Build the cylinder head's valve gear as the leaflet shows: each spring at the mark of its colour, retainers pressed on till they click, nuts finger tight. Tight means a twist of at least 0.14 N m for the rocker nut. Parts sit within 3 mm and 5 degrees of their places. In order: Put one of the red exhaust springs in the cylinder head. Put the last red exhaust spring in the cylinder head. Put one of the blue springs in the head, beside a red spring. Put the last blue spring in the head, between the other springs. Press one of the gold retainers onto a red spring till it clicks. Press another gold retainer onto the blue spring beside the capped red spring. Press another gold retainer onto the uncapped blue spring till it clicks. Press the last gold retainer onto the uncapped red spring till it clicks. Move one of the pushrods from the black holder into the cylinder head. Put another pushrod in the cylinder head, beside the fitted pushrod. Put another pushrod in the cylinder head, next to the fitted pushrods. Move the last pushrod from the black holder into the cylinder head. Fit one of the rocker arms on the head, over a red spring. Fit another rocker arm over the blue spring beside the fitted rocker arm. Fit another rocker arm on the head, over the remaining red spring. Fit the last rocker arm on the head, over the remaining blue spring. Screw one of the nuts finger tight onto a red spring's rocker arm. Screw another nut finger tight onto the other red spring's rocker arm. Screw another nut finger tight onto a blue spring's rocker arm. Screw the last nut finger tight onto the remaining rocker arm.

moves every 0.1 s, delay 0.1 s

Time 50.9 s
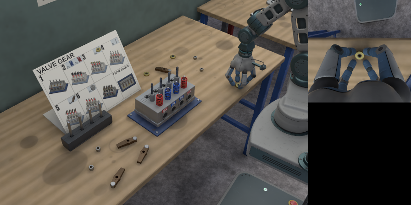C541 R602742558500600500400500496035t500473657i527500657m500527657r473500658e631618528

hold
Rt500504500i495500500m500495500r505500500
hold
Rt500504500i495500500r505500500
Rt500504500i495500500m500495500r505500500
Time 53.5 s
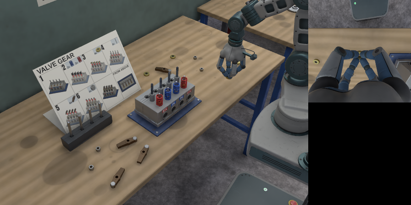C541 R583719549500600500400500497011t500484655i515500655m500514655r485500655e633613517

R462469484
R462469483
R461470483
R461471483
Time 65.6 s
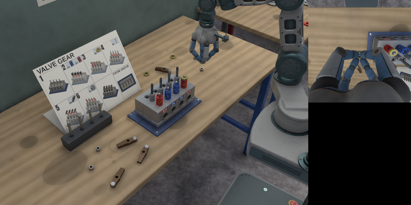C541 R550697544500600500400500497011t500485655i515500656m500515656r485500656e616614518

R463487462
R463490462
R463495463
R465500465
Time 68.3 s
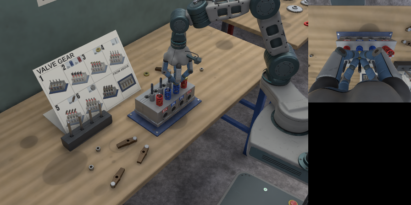C541 R524704517500600500400500497011t500485655i515500656m500515656r485500656e594618513

R500504500
hold
R501504501
hold
hold
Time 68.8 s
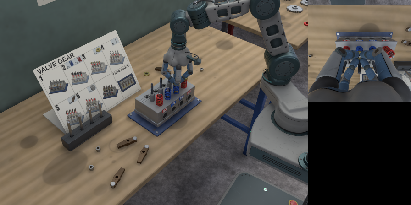C541 R524705517499600500400499496011t500485655i515500656m500515656r485500656e593618513

R501502501t500507496i486500492m500486492r514500492
R501500501t500501499i494500497m500494497r506500497
Rt500495501i504500500m500504500r496500500
R501499500t500493502i507500502m500507502r493500502
Rt500493502i508500502m500508502r492500502
hold
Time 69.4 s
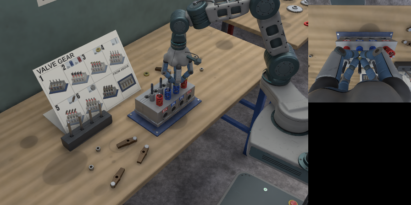C541 R524705517500600500400500497016t500482656i517500656m500517656r483500656e594619513

R499499500i503500501m500503501r498500501
R500493500i501500500m500501500
R500486500
R500480500
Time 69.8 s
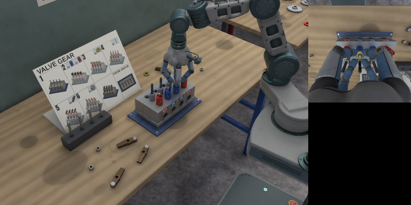C541 R524703517500600500400500497026t500478657i522500658m500522658r478500658e594618513

R500477500
R500480500
R500486500
R500493500
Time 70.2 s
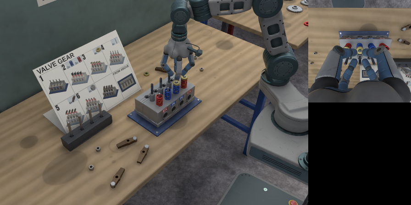C541 R525694517500600500400500496026t500478657i522500657m500523657r478500658e596617512

hold
R500500500
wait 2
B499500506
B498500517
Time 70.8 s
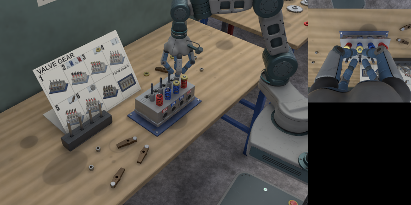C541 R524693517500600500400500496026t500478657i522500657m500523657r478500658e596617512

B496500530
R499500499 B494500542
B492500551
R500499499 B491500559
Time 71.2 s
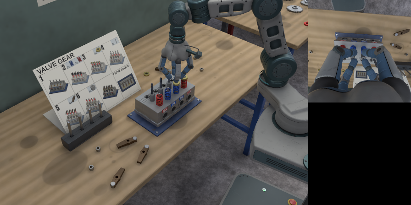C541 R521693503500600500401500486026t500478657i522500657m500523657r478500658e592617504

B491499566
R500500499 B490499571
B489499573
B489499574
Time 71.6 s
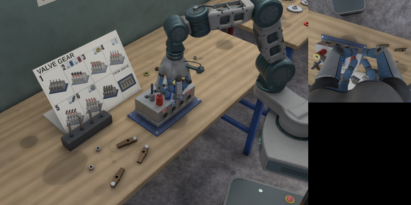C541 R519693478500600500405500469026t500478657i522500657m500523657r478500658e589617493

B489499574
R500500500 B490499572
B491499567
B491499560
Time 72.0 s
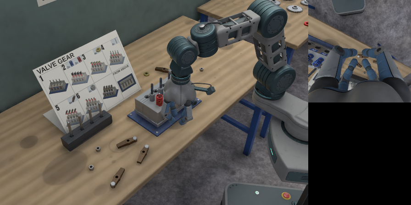C541 R523693446500600500415500448026t500478657i522500657m500523657r478500658e587617477

B492499551
B494500541
R499500501 B496500531
B497500520
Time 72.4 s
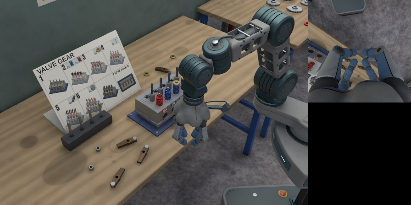C541 R530693424500600500425500434026t500478657i522500657m500523657r478500658e588617466

R500500501 B499500509
R500500502 B506500501
B518500499
B532500499
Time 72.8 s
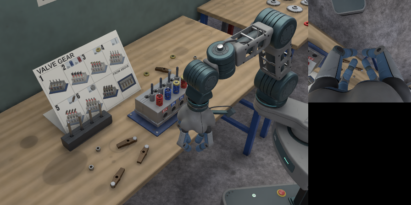C541 R531692420500600500427500432026t500478657i522500657m500523657r478500658e585617463

B543500500
B551500501
B557500501
B559500500
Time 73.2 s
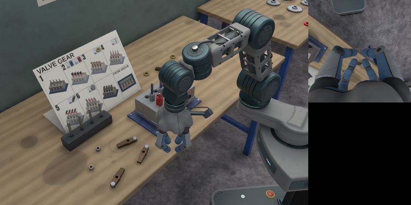C541 R513693419500600500427500432026t500478657i522500657m500523657r478500658e570617462

B557500500
B553500500
B545500500
B534500500
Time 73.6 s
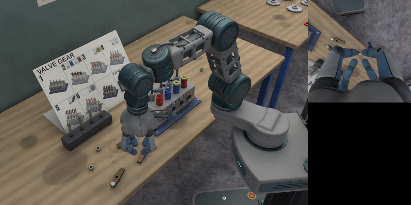C541 R488693416500600500427500432026t500478657i522500657m500523657r478500658e545617459

B521500500
B508500499
B501500492
B501500481
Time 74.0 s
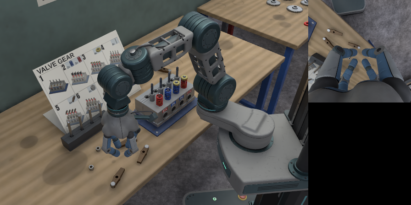C541 R477693415500600500427500432026t500478657i522500657m500523657r478500658e534617459

B503500468
B504500457
R500500501 B504500448
B505499440
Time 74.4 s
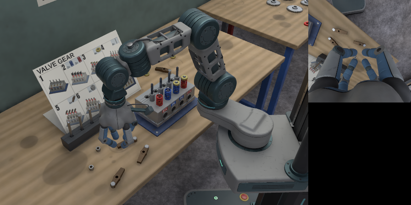C541 R473693429500600500420500440026t500478657i522500657m500523657r478500658e534617467

R500500502 B507499434
B507499429
B507499427
B507499426
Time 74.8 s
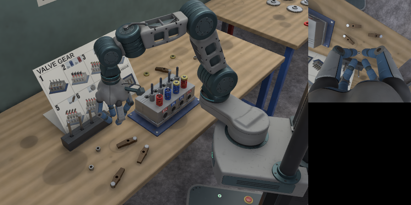C541 R468693458500600500409500458026t500478657i522500657m500523657r478500658e536617483

B507499427
B507499430
B506499436
B506499443
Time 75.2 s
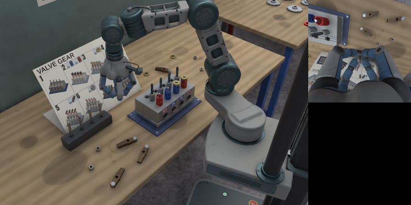C541 R469693485500600500403500477026t500478657i522500657m500523657r478500658e540617494

B505499451
R499500500 B504500461
B502500473
R499500498 B501500484
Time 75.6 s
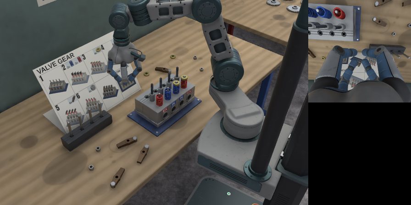C541 R473693506500600500400500493026t500478657i522500657m500523657r478500658e545617504

hold
hold
hold
hold
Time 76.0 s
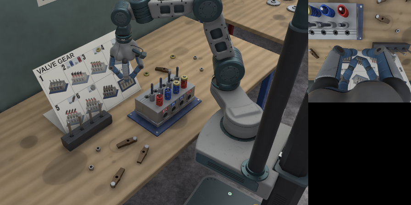C541 R474693509500600500400500496026t500478657i522500657m500523657r478500658e546617505

hold
R502499509
R505498520
R508500535
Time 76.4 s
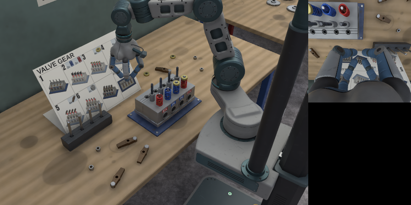C541 R475692512500600500400500496026t500478657i522500657m500523657r478500658e546617505

R511503545
R512506551
R513509553
R513512554
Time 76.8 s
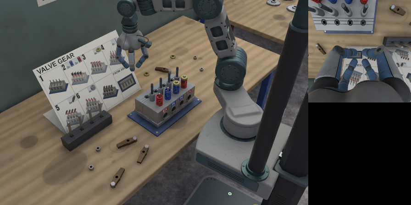C541 R480695534500600499400500495026t500478657i522500657m500523657r478500658e548618513

R513513554
R512515553
R512518552501501500500
R512521550
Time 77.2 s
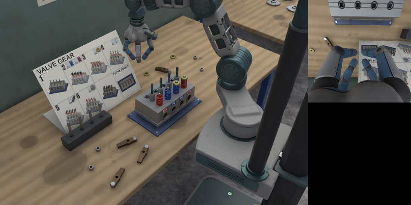C541 R485700555500600499400500496026t500478657i522500657m500523657r478500658e547621520

R512524548
R510529544e496521526
R509533538e496521524
R507533527
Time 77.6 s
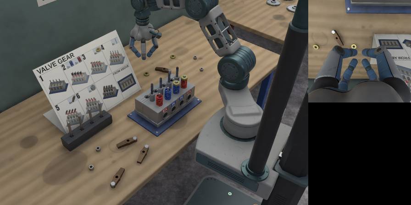C541 R490714577500600499400500496026t500478657i522500657m500523657r478500658e544630534

R503531516
R500524507
R500515502
R500507500
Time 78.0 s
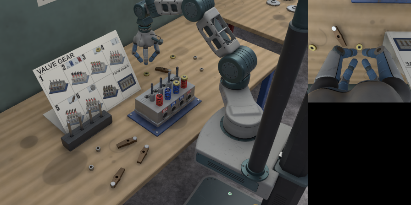C541 R491724581500600500400500496026t500478657i522500657m500523657r478500658e542634537

hold
hold
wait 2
R500508500
R501516500
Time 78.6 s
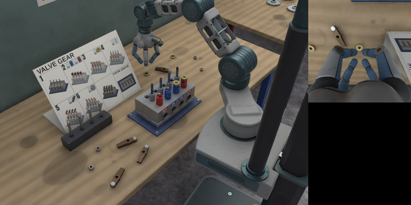C541 R491725581500600500400500496026t500478657i522500657m500523657r478500658e542634538

R501523500
R501527500
R500526500
R500521500
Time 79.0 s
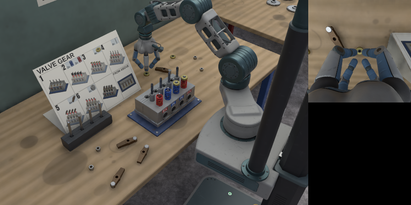C541 R491734581500600500400500496026t500478657i522500657m500523657r478500658e540638539

R500515500
R500510500
R500505500
hold
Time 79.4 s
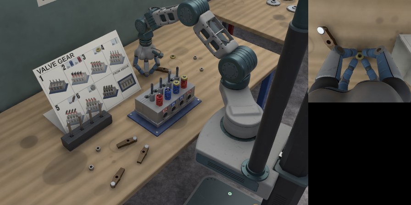C541 R491742582500600500400500496026t500478657i522500657m500523657r478500658e539641541

hold
Rt500504500i495500500m500495500r501500499
hold
Rt500504500m500498500r501500500
Rt500501499i497500498m500496498r504500498
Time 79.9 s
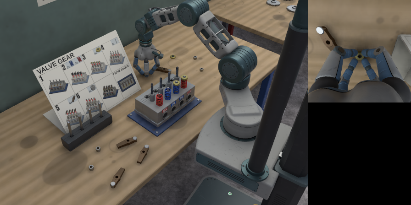C541 R491742581500600500400500496022t500480658i520500658m500521658r478500657e539641541

Rt500504498i492500496m500491496r509500497
hold
Rt500505498m500491496
Ri495500498r505500498
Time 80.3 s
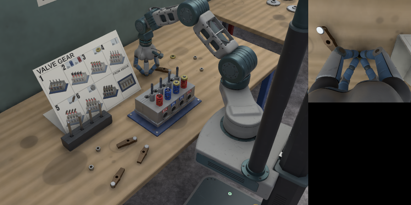C541 R491741581500600500400500496012t500484656i515500655m500515656r485500655e539641541

Rt500503499i495500498m500494498r505500498
Rt500503499i494500497m500493497r507500497
Ri492500496m500492496r508500496
Rt500504498i491500496m500491496r509500496
Rt500505498i490500495m500490495r510500495
Rt500506497i489500494m500489494r511500494
Ri488500493m500487493r512500493
R501498500t500507496i487500492m500486492r514500492
R501490500t500508496i485500492m500485492r515500492
R502478495
R504469486
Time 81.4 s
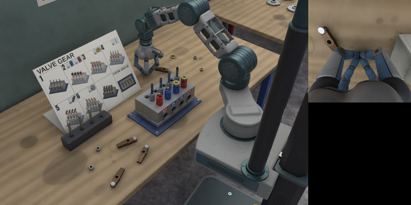C541 R491740582500600500400500496011t500485655i515500655m500515656r485500656e539640540

R507463477
R510461469
R511460465
R512461463
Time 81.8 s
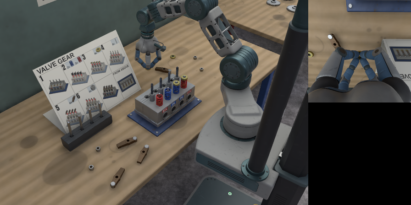C541 R494725573500600501400500496011t500485655i515500655m500515656r485500656e546629532

R512462461e527480475
R512464460
R513465459
R513467458
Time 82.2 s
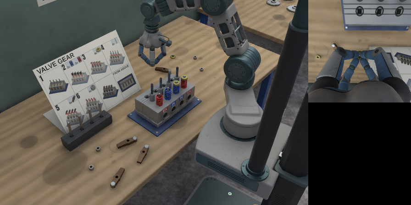C541 R499708556499600501400499496011t500485655i515500656m500515656r485500656e558619521

R514469456
R514472454
R514476452
R515481451
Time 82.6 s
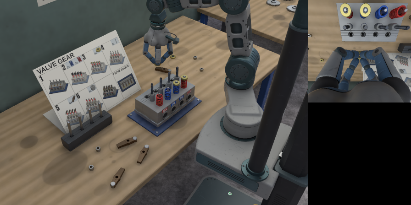C541 R506695537499600501400499496011t500485655i515500656m500515656r485500656e571613511

R516490451
R515500451
R512510458
R509518470
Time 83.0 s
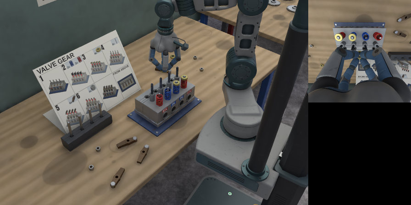C541 R512690516499600501400499496011t500485655i515500656m500515656r485500656e583611505

R506520481
R503516490
R501510496499500500500
hold
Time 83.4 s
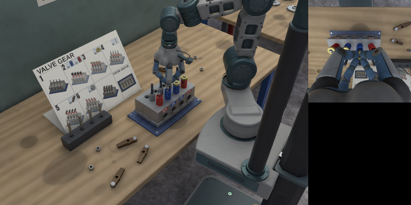C541 R515698507500600501400500496011t500485655i515500656m500515656r485500656e584611505

hold
hold
hold
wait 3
R500502500
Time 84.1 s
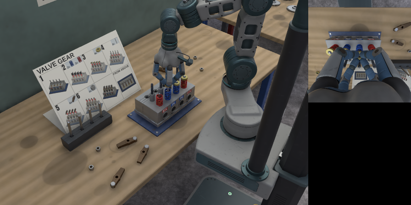C541 R515699507500600500400500496011t500485655i515500656m500515656r485500656e584611505

R500504501
R500505501
R500505500
R500505500
